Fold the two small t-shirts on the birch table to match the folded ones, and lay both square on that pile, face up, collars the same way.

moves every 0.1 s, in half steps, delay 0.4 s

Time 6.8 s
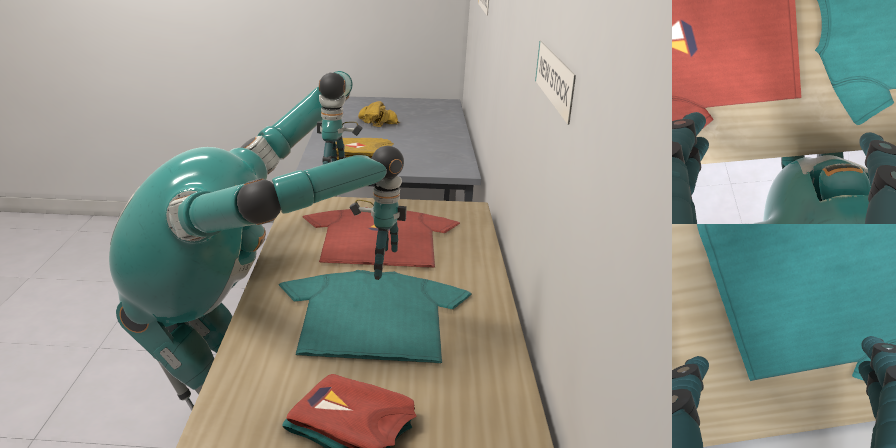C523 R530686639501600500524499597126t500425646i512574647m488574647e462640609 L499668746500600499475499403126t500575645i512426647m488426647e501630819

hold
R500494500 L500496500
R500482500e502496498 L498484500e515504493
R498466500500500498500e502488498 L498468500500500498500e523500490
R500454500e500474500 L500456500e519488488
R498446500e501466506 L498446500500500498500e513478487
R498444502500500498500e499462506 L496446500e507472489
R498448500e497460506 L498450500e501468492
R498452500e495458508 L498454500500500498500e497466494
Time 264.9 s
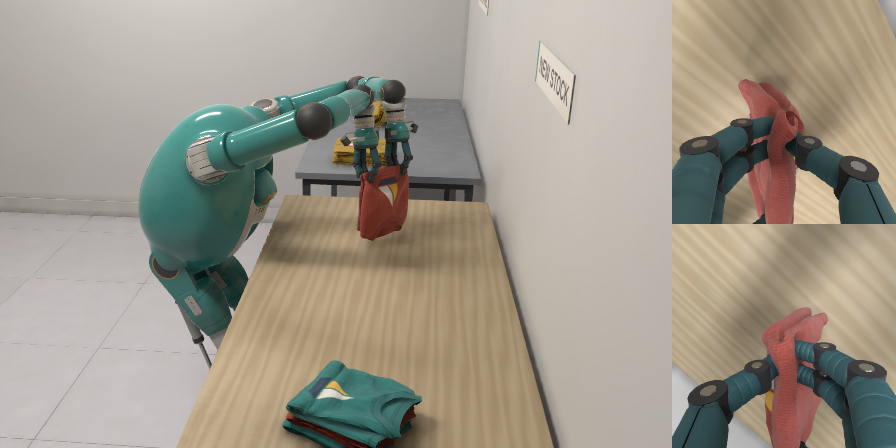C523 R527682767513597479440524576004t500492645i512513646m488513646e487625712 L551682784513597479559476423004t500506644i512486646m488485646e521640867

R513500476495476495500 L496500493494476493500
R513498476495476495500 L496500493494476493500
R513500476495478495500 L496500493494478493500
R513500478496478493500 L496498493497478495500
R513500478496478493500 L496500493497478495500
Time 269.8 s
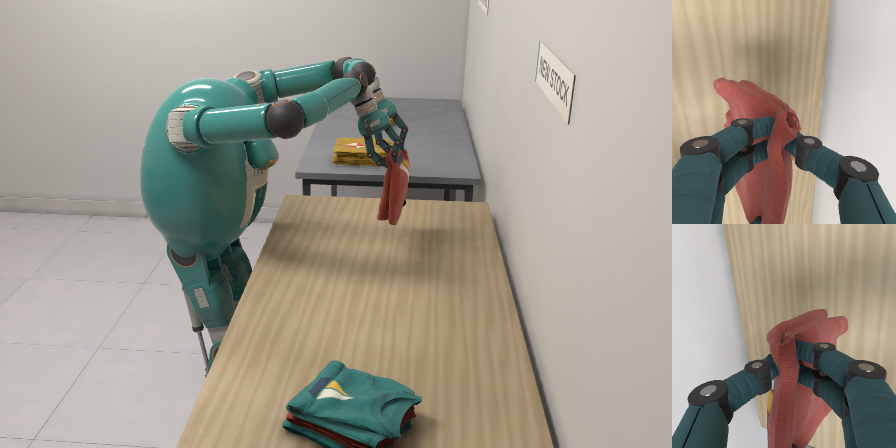C523 R540662748544589488412546514004t500492645i512513646m488513646e471620695 L547663776545589488587454485003t500506644i512486646m488485647e511623857

hold
hold
hold
hold
hold
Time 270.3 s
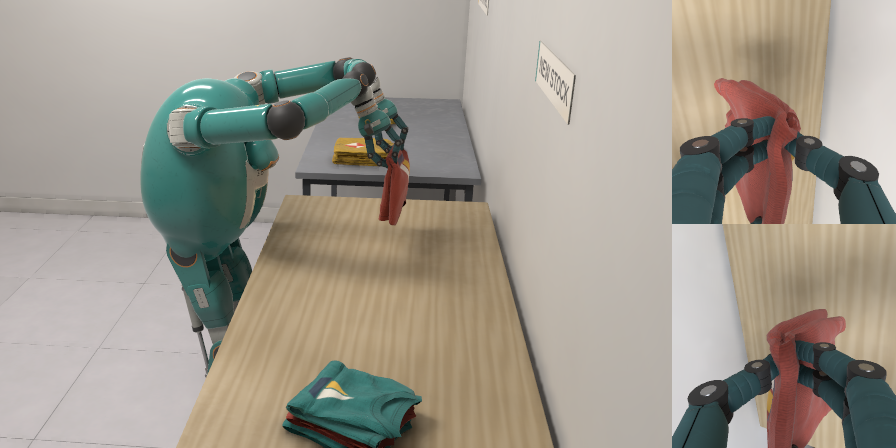C523 R540662748545589488412546513004t500492645i512513646m488513646e471620695 L547662776545588488587453485003t500506644i512486646m488485647e511623857

hold
hold
hold
hold
hold
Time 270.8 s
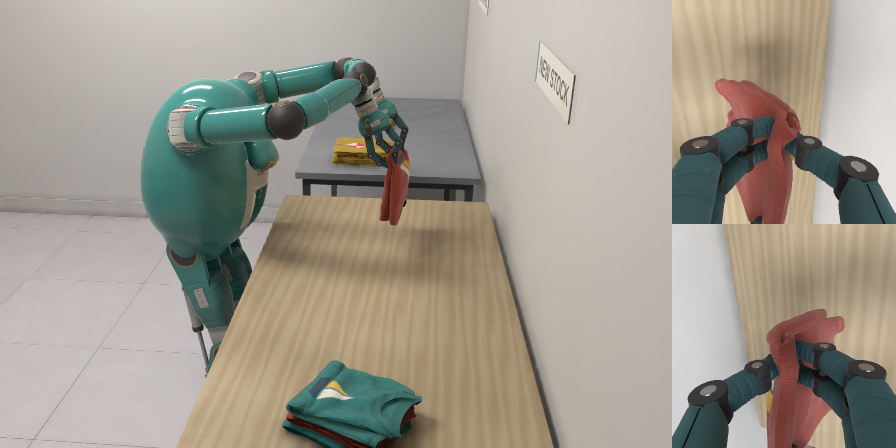C523 R540662748545589488412546513004t500492645i512513646m488513646e471620695 L547662776545588488587453485003t500506644i512486646m488485647e511623857

B500499500
B501497499
B501495499
B501493498
B502490498
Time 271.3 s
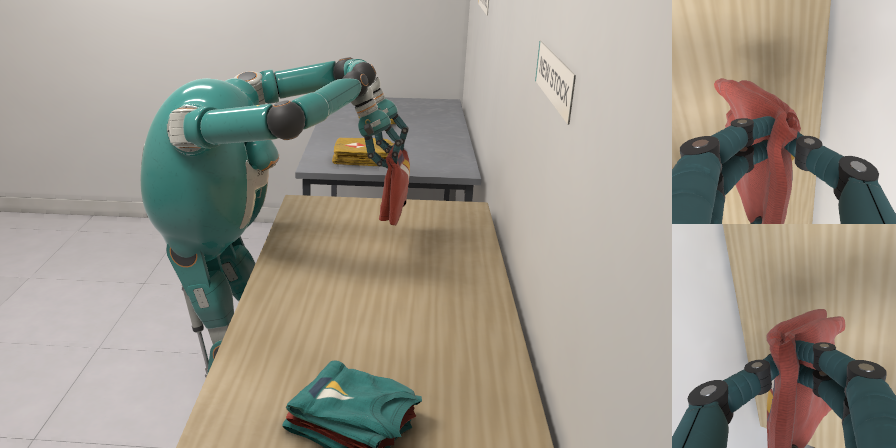C523 R540662748545589488412546513004t500492645i512513646m488513646e471620695 L547662776545588488587453485003t500506644i512486646m488485647e511623857

B503488498
B503487497
B504485496
B504483496
B504481496
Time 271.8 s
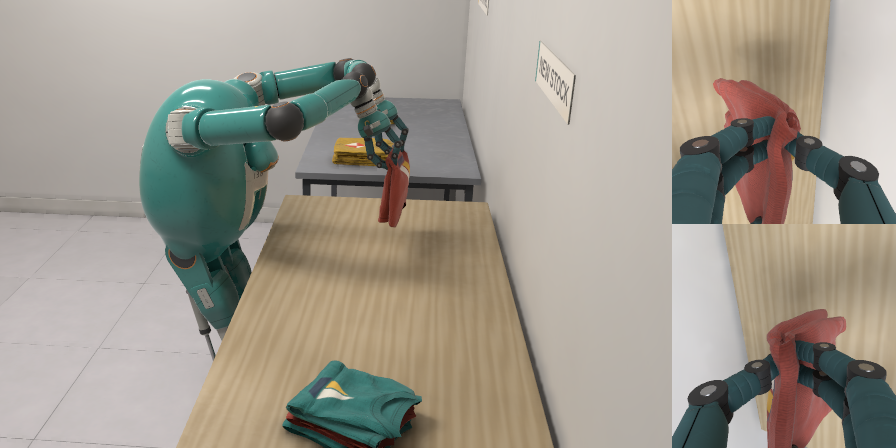C523 R540661743545588488413546514004t500492645i512513646m488513646e470620690 L547662771545588488587453484003t500506644i512486646m488485647e511623852

B505480496
B506478495
B506476495
B506474495
B506472494
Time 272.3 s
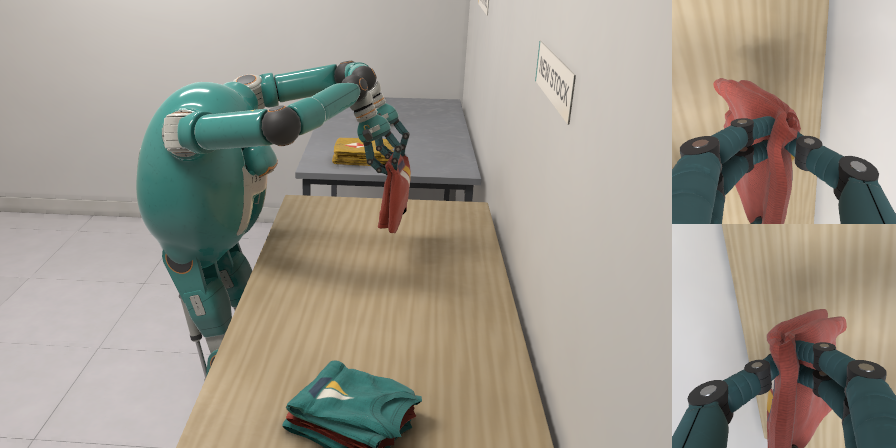C523 R539662732545589487413546515004t500492645i512513646m488513646e469620682 L546662760545588487587453483003t500506644i512486646m488485647e512623843

B506471493
B507470493
B508469493
B508467493
B508466493
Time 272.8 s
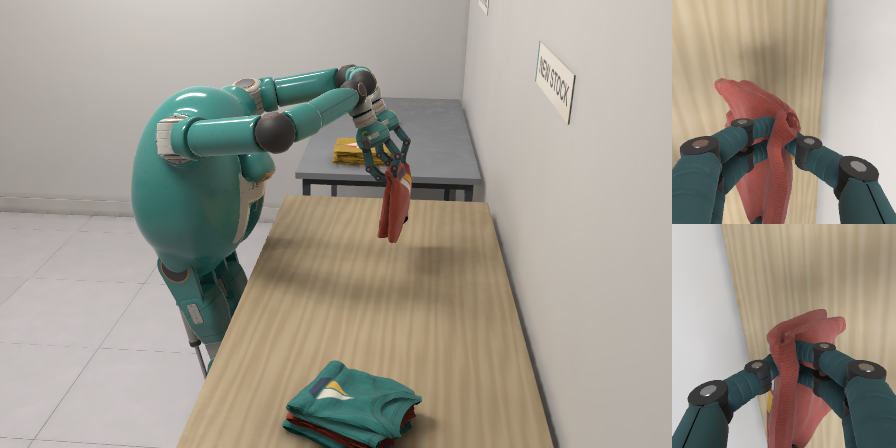C523 R537661715544589486413546517004t500492645i512513646m488513646e466620667 L546662743545588486586453481003t500506644i512486646m488485646e513623827

B508465493
B508464492
B508463492
B509462491
B509462491
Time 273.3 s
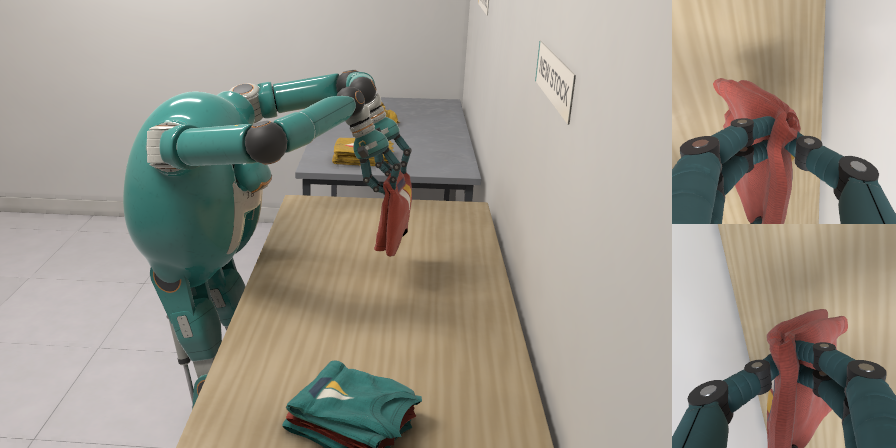C523 R535662693544589485414546519004t500492645i512513646m488513646e463620647 L544662721544588485586453479003t500506644i512486646m488485646e513623806

B509461491
B509460492
B509460492
B509460491
B509459491
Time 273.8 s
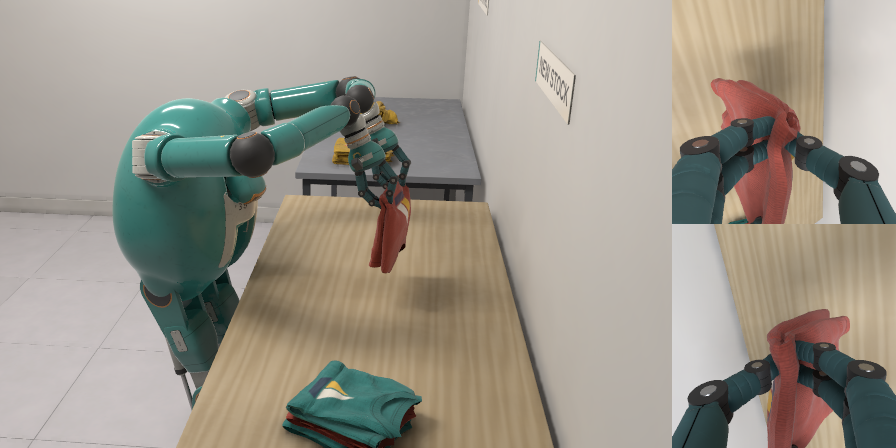C523 R531662666543589483414546522004t500492645i512513646m488513646e456620620 L541662693544588484585453476003t500506644i512486646m488485646e513623777

B510459491
B510460491
B509460491
B509459491
B509460491
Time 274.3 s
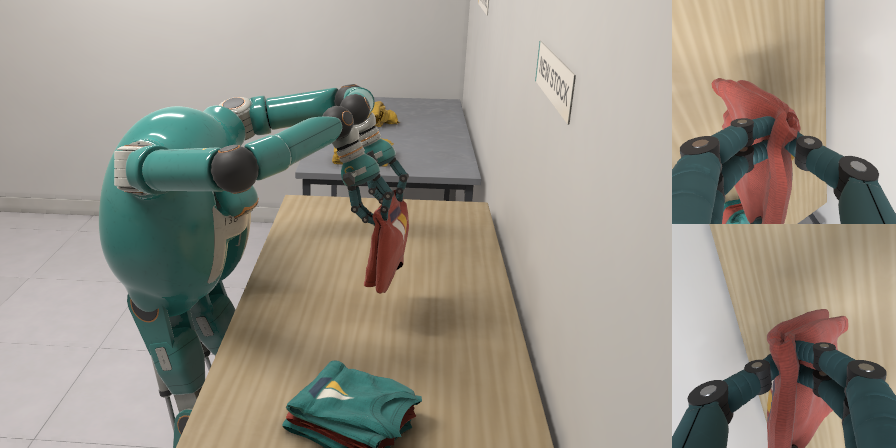C523 R526661639543588482415546525004t500492645i512513646m488513646e450620596 L536662666543588482584453473003t500506644i512486646m488485646e512623751

B509460491
B509461492
B509462492
B509463492
B509463492
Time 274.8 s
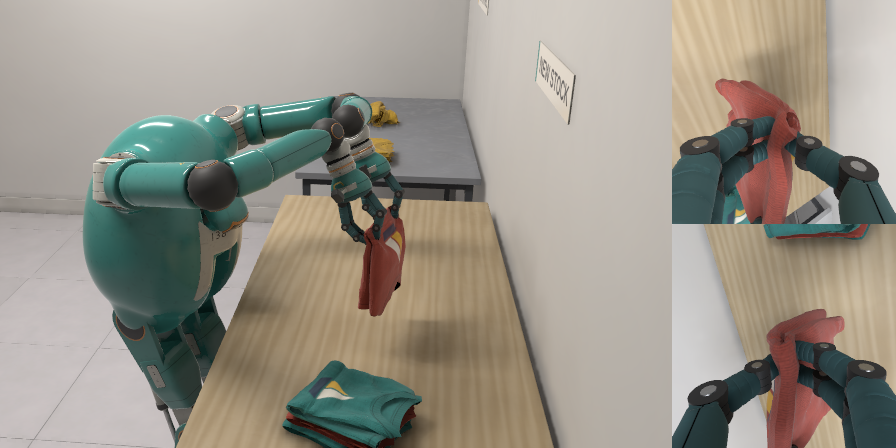C523 R520661615542588481416546528004t500492645i512513646m488513646e444620577 L532662642543588481583453470003t500506644i512486646m488485646e510623730

B508464492
B508465492
B508466493
B508467493
B507469493
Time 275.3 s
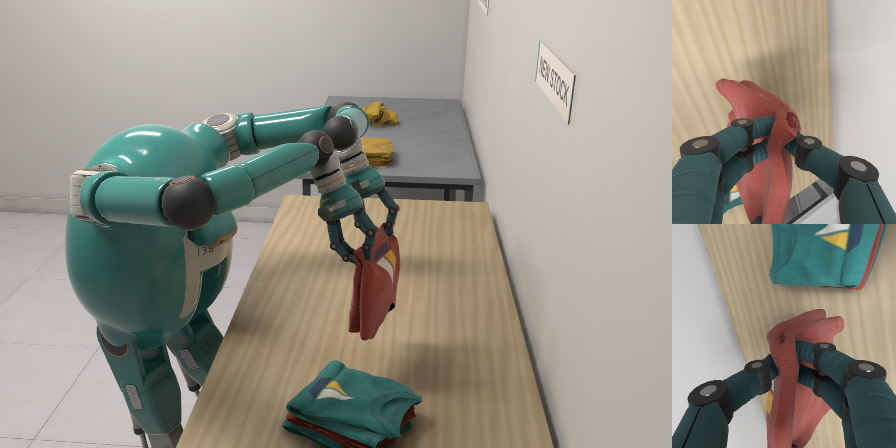C523 R514662588542589479417546531004t500492645i512513646m488513646e435620550 L526662615542588479582453468003t500506644i512486646m488485646e507623701

B507470493
B507472494
B506473494
B506474494
B505476495
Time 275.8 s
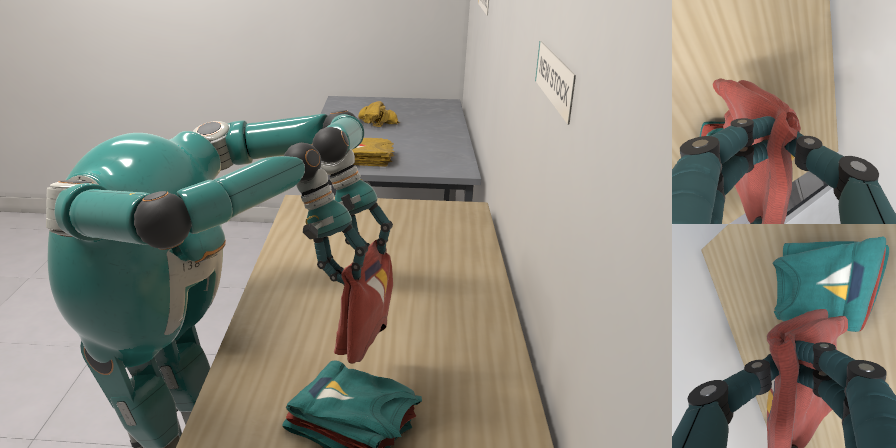C523 R508662568541589478418546533004t500492645i512513646m488513646e428620532 L521662594541588478581453465003t500506644i512486646m488485646e504623680

B505478495
B505480496
B505481496
B504483496
B503485496
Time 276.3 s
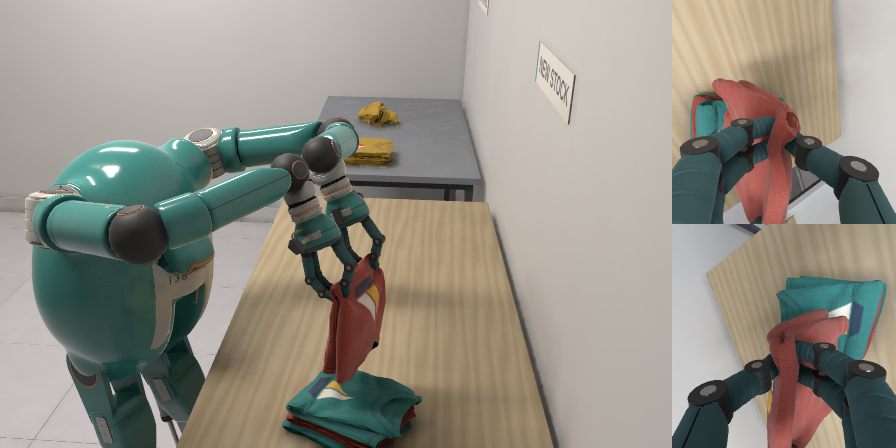C523 R503661552541589477418546535004t500492645i512513646m488513646e422620517 L516662577541588477581453464003t500506644i512486646m488485646e501623665

B503487497
B503489498
B502491498
B501493499
B501495499
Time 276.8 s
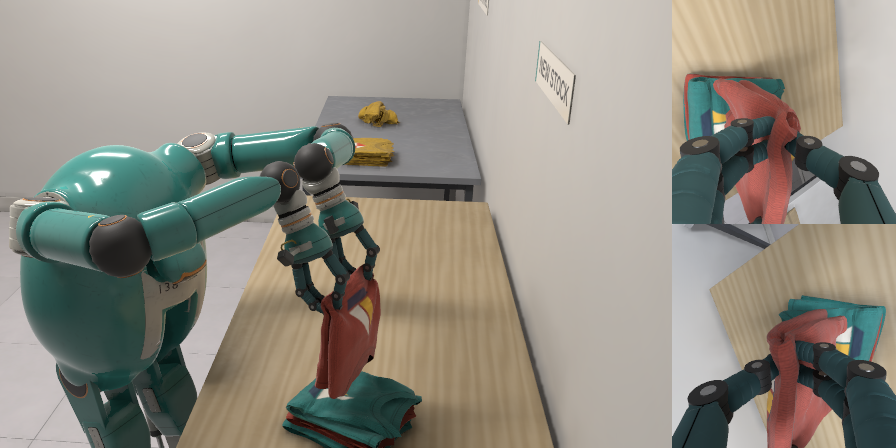C523 R499662542540589477419546536004t500492645i512513646m488513646e419620509 L514662567541588477580453463003t500506644i512486646m488485646e500623656

hold
hold
hold
hold
hold
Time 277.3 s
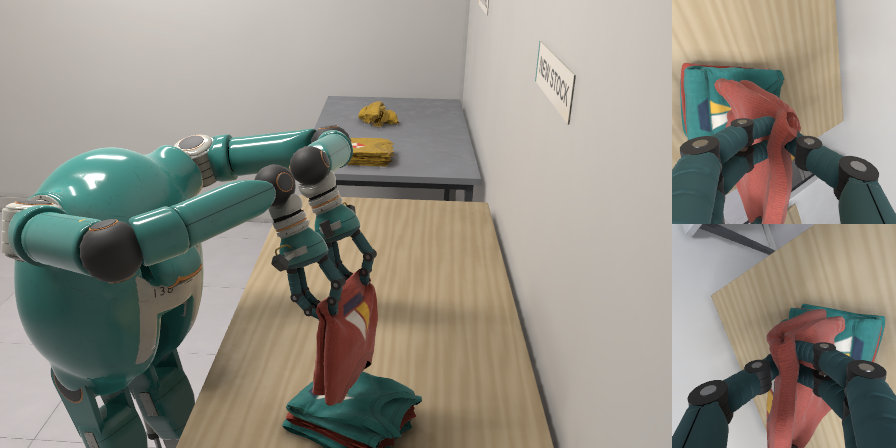C523 R498661537540588477419546536004t500492645i512513646m488513646e417620505 L512662563541588477580453462003t500506644i512486646m488485646e499623650

R500500500500500500500 L500500500500500500500
R500500500 L500500500
hold
hold
hold
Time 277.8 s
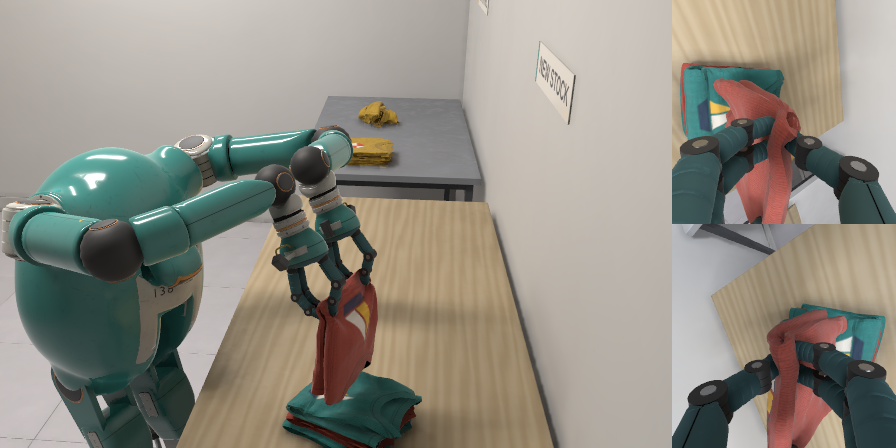C523 R498661538540588476419546536004t500492645i512513646m488513646e417620505 L512662563541588477580453462003t500506644i512486646m488485646e499623650

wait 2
R509498495 L511498499
R518496492499502498500 L519498494499500498500
R523496492 L526496493
R525496491499500498500 L527496492499502498500
R527496487498500497500 L529496491
R529496486 L528498489500502496500
R531498485498502497500 L530498488
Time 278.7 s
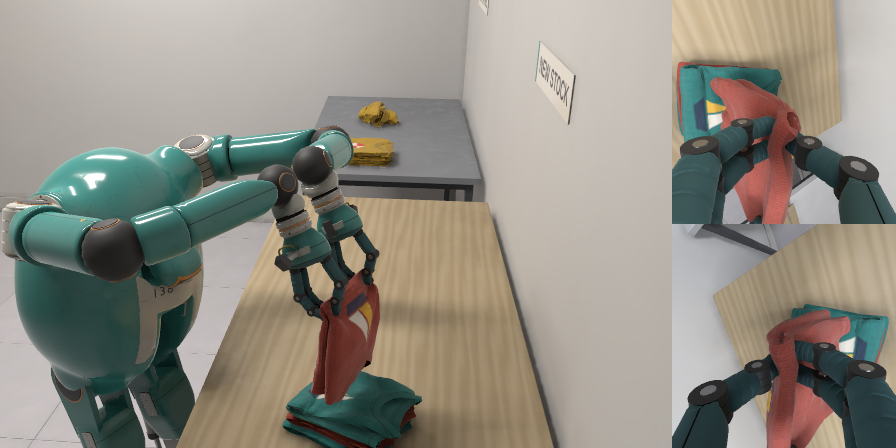C523 R500661537541588476419547536004t500492645i512513646m488513646e418620505 L514661562541588476580453463003t500506644i512486646m488485646e499623650

R532498484 L534496488498500497500
R532498484500502496500 L536496487498500497500
R534498483 L538498486
R536500482498502497500 L537498484498502497500
R538500481497500495500 L539500483
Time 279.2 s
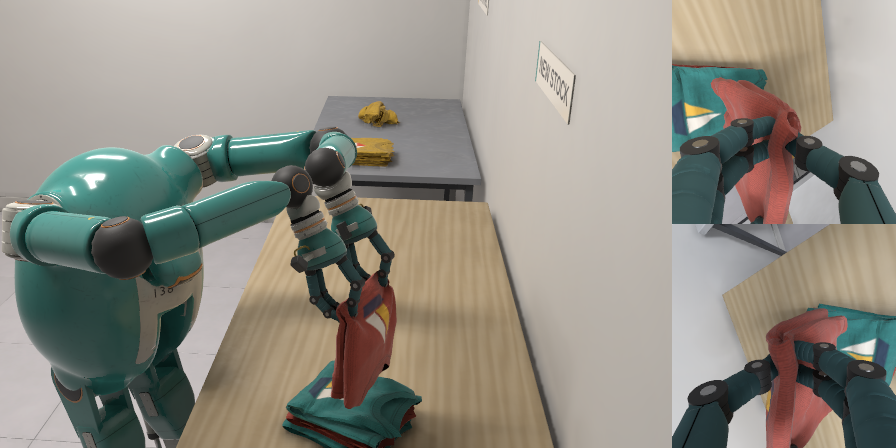C523 R508660533543587475420549535004t500492645i512513646m488513646e421620509 L522660558543587475578450463003t500506644i512486646m488485646e498623647

R537500480497500495500 L541500484497500495500
R538500479498502497500 L540500482
R542502477497502495500 L542502481499502494500
R544506476497502495500 L547506478
R546514472497502495500 L550514475497500495500
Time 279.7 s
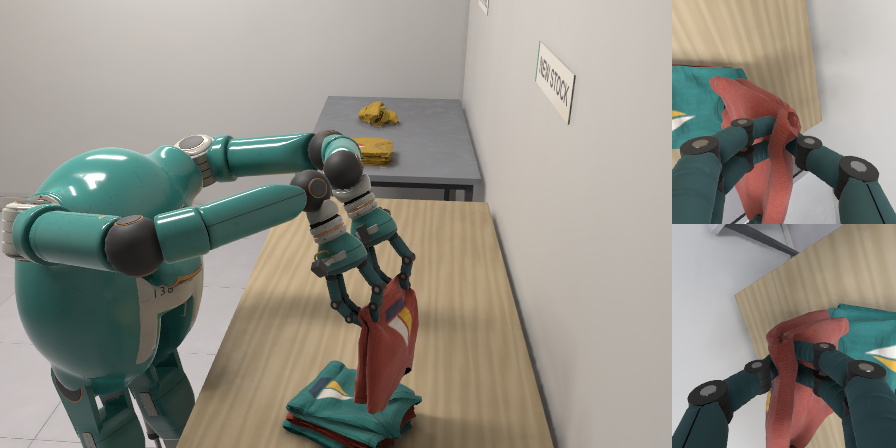C523 R517660529545585474422552534004t500492645i512513646m488513646e424621512 L531660554545585473577448463003t500506644i512486646m488485646e497624644

R547520469497502495500 L549518473497500495500
R544526471497502495500 L548524476497502495500
R539528476497500495500 L543528478497502495500
R527532483497500495500 L531532485497500495500
R515536490497502495500 L517536493497500495500
